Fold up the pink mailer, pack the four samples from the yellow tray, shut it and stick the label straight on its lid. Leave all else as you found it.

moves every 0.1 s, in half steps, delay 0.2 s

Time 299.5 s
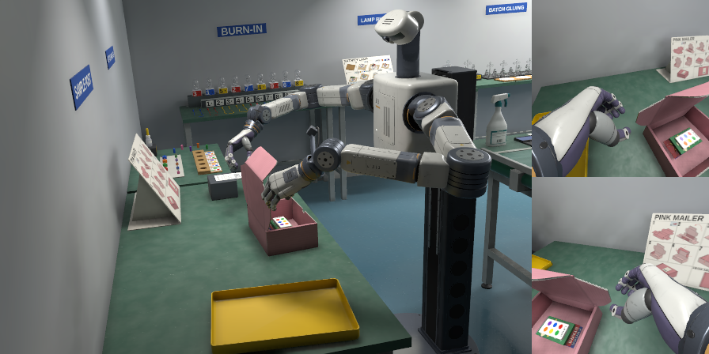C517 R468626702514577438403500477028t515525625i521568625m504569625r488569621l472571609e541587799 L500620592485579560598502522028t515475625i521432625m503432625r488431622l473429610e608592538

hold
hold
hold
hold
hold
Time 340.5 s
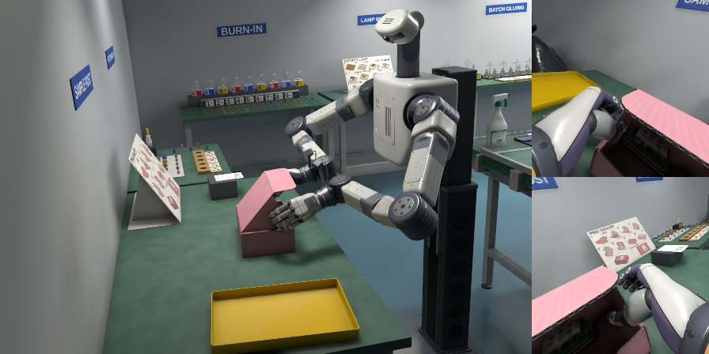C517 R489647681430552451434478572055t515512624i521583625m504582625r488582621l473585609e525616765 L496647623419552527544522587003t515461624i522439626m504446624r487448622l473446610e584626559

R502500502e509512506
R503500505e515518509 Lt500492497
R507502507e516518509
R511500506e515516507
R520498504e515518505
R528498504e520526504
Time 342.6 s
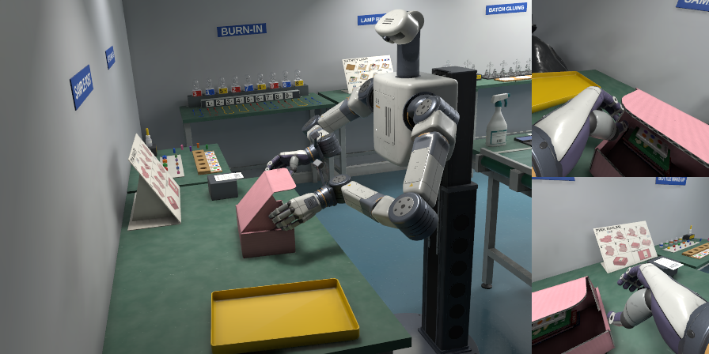C517 R498638694445567450420475554056t515511624i521582625m504582625r488583621l473585609e542619787 L496647623419552527544522587003t515461624i521440626m504446624r487448622l473446610e584626559

R489462496526470483500
R489464496526472483500e478442510
R489466494526472485500e477444504
R489466492526472485500
R491466486526472485500
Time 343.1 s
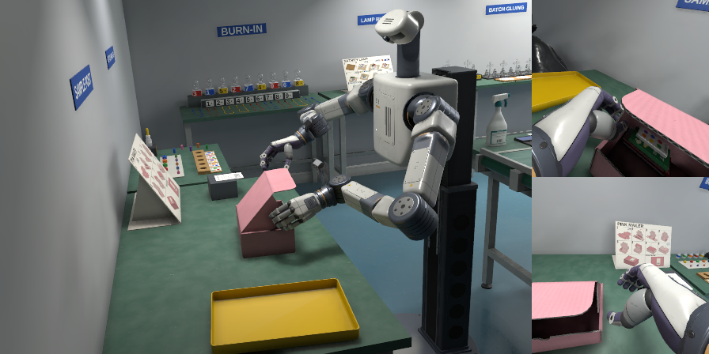C517 R497629693468584456406479528056t515511624i521582625m504582625r488583621l473585609e538605790 L496647623419552527544523587003t515461624i521440626m504446624r487448622l473446610e584626559

R490466480526472485500
R492468470525470487500
R492472458525468489500
R496478438525468495500
R496484418527468499500
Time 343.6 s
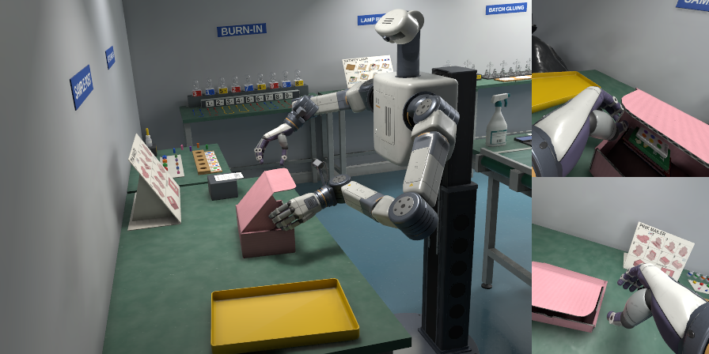C517 R495621690488595470401487501056t515511624i521582625m504582625r488583621l473585609e530595786 L496647623419552527544523587003t515461624i521440626m504446624r487448622l473446610e584626559

R500494400524468503500e437486400
R501500392521466506500e444484393
R504510389519464508500e454486393
R504518387519464508500
R506526401513474507500
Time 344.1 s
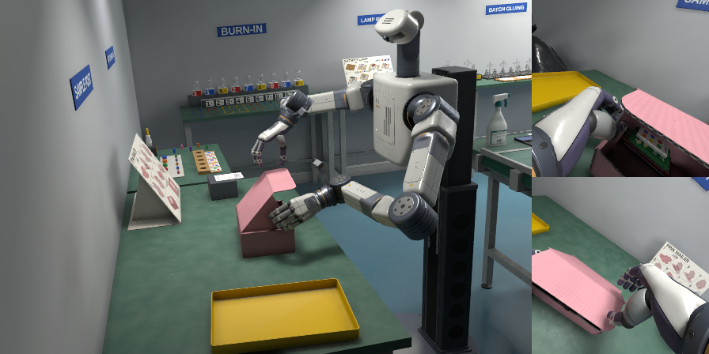C517 R495618671494599488404491472056t515511624i521582625m504582625r488583621l473585609e516591766 L496647623419552527544522587003t515461624i521440626m504446624r487448622l473446610e584626559

R509532426
R508530459
R505524485
R500514498
R500508500
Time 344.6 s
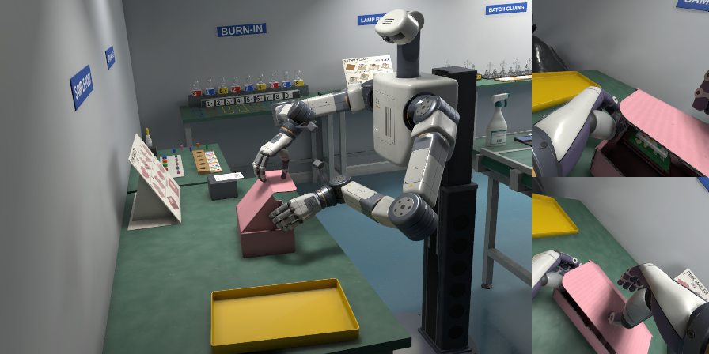C517 R497624650491600496412491454056t515511624i521582625m504582625r488583621l473585609e510592746 L496647623419552527544522587003t515461624i521440626m504446624r487448622l473446610e584626559

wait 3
Rt502499500 Lt500495499i499508498
Lt500499500i500502500
L498502500t500501500i500499500m500498500r500498500l500498500
Lt500503500i500497500m500496500r500496500l500496500
Rt501500500 Lt500507499i500494499m500492500r500491500l500492500
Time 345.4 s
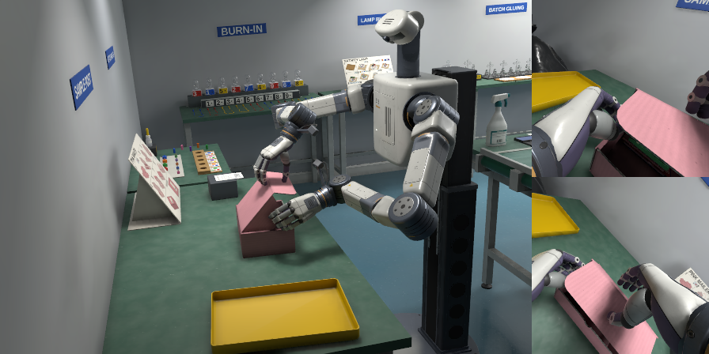C517 R497626650491600496411490455056t515511624i521582625m504582625r488583621l473585609e511594745 L496647623419552527544522587004t515462624i521439626m504446624r487448622l473446610e584626559

Lt499521500i500483499m500483501r500482500l500478500
Lt500521500i500481499m500485501r500478500l500478500
Li500488500m500484501
Lt500506500i500497500r500491500l500493499
Li500501500
